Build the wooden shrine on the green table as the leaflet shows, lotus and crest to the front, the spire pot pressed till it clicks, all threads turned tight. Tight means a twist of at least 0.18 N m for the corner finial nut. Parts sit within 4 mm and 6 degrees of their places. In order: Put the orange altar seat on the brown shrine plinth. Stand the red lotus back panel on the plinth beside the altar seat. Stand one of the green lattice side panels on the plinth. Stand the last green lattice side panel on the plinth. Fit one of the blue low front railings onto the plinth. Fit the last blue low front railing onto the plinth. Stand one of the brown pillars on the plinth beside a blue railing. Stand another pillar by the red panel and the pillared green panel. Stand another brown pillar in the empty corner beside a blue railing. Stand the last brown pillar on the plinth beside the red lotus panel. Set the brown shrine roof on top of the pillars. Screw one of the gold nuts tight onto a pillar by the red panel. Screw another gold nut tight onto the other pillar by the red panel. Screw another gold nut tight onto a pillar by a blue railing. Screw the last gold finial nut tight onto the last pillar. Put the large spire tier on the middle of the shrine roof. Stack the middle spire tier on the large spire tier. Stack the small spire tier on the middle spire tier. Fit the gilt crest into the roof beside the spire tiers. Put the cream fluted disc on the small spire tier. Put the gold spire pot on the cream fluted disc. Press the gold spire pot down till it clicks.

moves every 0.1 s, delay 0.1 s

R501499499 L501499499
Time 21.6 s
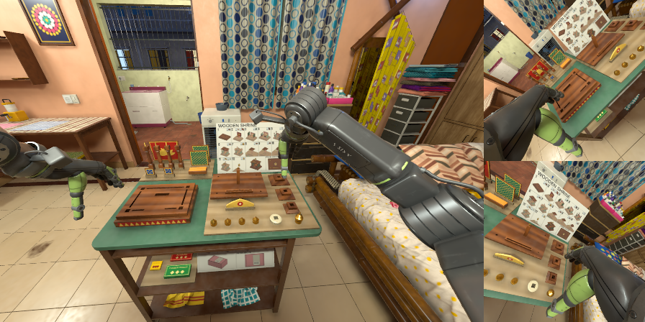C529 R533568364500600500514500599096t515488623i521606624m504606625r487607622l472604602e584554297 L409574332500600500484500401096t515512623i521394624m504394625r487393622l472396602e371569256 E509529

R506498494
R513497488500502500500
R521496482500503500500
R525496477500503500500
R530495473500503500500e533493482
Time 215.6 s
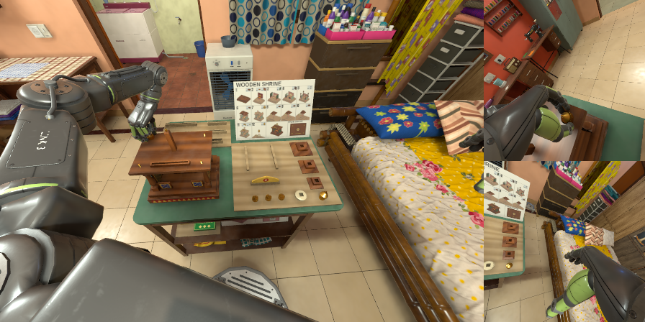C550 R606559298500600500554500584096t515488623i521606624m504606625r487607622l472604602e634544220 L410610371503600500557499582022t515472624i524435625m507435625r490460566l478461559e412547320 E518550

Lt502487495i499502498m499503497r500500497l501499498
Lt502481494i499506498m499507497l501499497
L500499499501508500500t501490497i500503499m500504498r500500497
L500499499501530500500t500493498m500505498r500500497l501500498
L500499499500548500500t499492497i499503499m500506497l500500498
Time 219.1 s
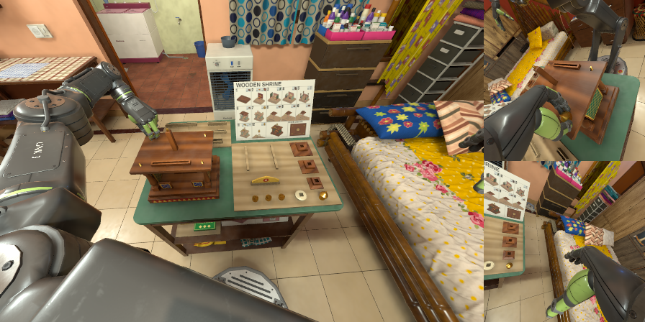C550 R607559298500600500554500584096t515488623i521606624m504606625r487607622l472604602e634545220 L410610372501600501413501549017t514468623i523438624m506435625r490457555l478458551e408554317 E518550

L501499499500498500500t500502500i500497500m500498500
L500499498500497500500t500504500i500495500m500496500
L500499499500483500500t500509500i500491500m500492500r500501502l500501501
Re500500500 L500497499500464500500t500510500m500494500r500502506l501502505e459492468
L499496497500451499500t501507500i500495500r500501504l500501504
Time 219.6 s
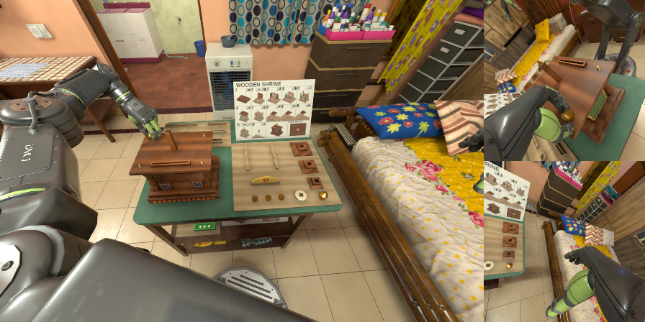C550 R606560298500600500554500584096t515488623i521606624m504606625r487607622l472604602e634545220 L410610372501600501408500539027t514473624i523432625m506430625r490457556l478459551e404553314 E518550

L499496497501445499500t501502501i500498501r500501507l501501503
L500497498501445499500l500500502
L501497499501449499500t500499500r500501505
L501498500501452499500m501500501l500500502
L501498499501456500500
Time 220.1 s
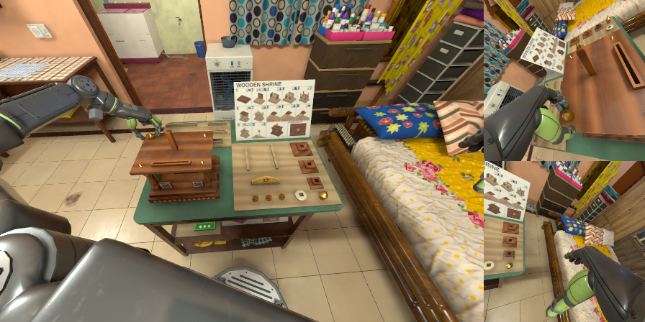C550 R607559298500600500554500584096t515488623i521606624m504606625r487607622l472604602e634545220 L410609373501600499419500442037t515479625i523427625m506427625r490460565l478460556e382552290 E518550

L501498498501461500500l500500502
L501497499501462499500
L501498499501462499500
L501499499500462500500l501500501
L500499499500461500500
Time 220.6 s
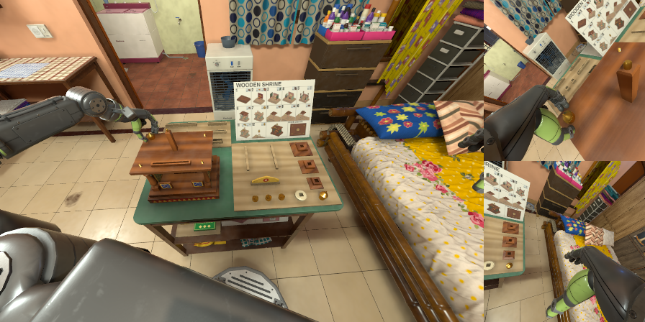C550 R607559298500600500554500584096t515488623i521606624m504606625r487607622l472604602e634545220 L410609372502600500477500403037t515479624i523427626m507427626r490460566l478460558e377553279 E518550

L500498500501458500500
L500498500501456500500
Re499500500 L500499499500452500500e513494528
L500499499499447500500
L500497500500444501500
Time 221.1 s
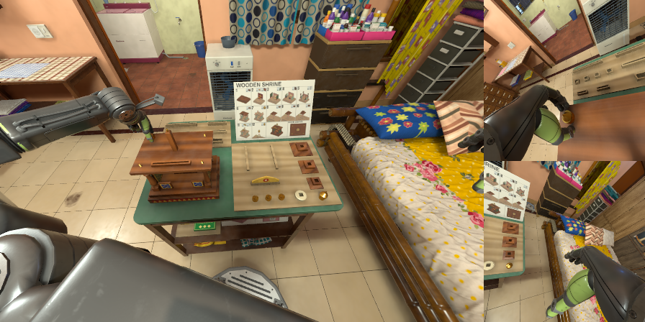C550 R607560298500600500554500584096t515488623i521606624m504606625r487607622l472604602e634545220 L410610372503600500555498417037t515479624i523427626m507427626r490460566l479460559e379552286 E518550

L500500499499443501500e532491544
L500499499499443501500
L499497499499442501500
L500499498499443500500
L500500498499443500500
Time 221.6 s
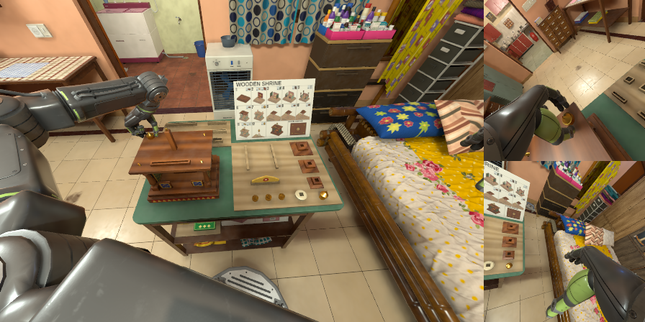C550 R607559298500600500554500584096t515488623i521606624m504606625r487607622l472604602e634544221 L410609372502600500600498506037t515479624i523427626m507427626r490460566l479460559e394548307 E518550

L500501498499443500500e536502526
L500501498499444500500e538497525
L500499499500458500500
L500499499501481500500
hold
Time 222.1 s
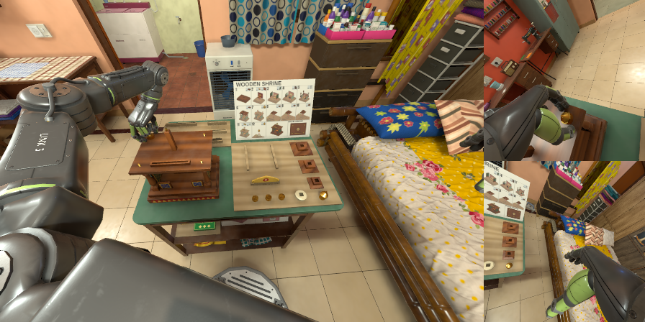C550 R606559297500600500554500584096t515488623i521606624m504606625r487607622l472604602e634544220 L410610372502600500558499582037t515479624i523427626m507427626r490460566l479460559e412549319 E518550

L499499498500500500500
L500498499
hold
hold
hold
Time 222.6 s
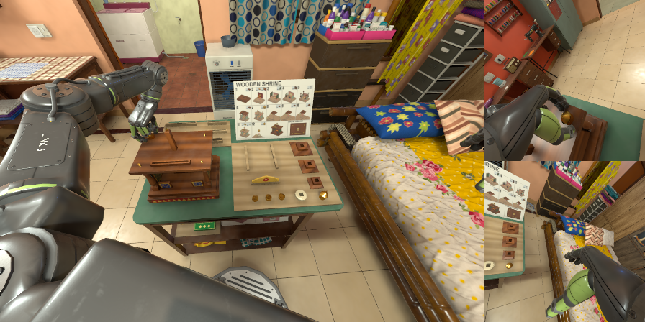C550 R607559298500600500554500584096t515488623i521606624m504606625r487607622l472604602e634544220 L410610372502600500557499582037t515479624i523427626m507427626r490460566l479460559e412549320 E518550

L501499499e503496501
L502500499e504494501
hold
L501499499
hold
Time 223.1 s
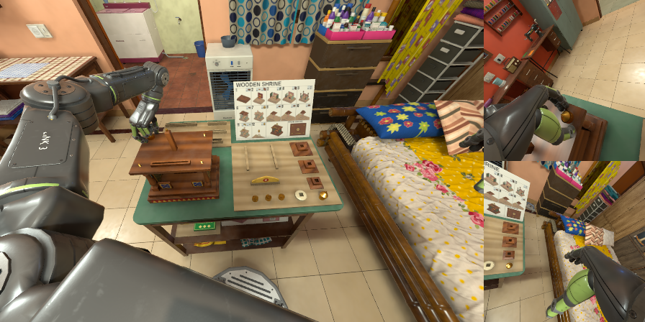C550 R606559298500600500554500584096t515488623i521606624m504606625r487607622l472604602e634545220 L411610372502600500557499582037t515479624i523427626m507427626r490460566l479460559e413548320 E518550

hold
hold
hold
L500499498
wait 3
Lt500489500i500511500m500512500
Lt500495500i500503500m500504499
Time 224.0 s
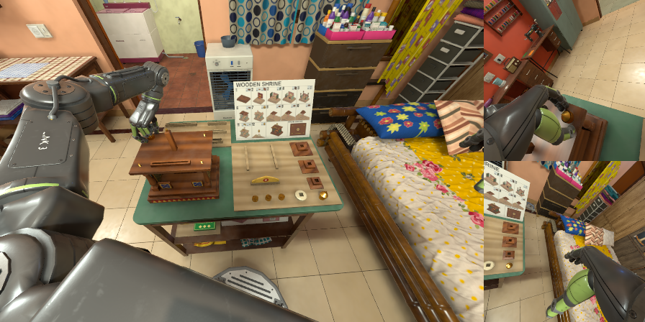C550 R606559298500600500554500584096t515488623i521606624m504606625r487607622l472604602e634545220 L411610372502600500557499582037t515479624i523427626m507427626r490460566l479460559e413548320 E518550

Lt500497500i500504499m500504499
Lt500497500i500505500m500504500
Li500505500m500504500
Li500504500m500505500
Lt500497499i500502499
